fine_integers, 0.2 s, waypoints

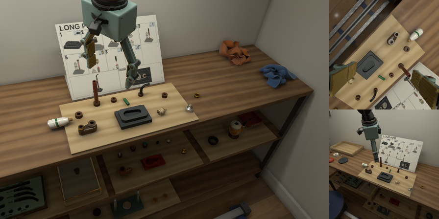R 635 357 244, 0 14 -99, -59 80 11, 136. Camera 453 -324 732, 37 64 -67, 90 -43 9
63549,35746,24445,-9574,29352,2068,13632

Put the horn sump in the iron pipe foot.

62095,35587,22145,-5002,30717,1761,12724
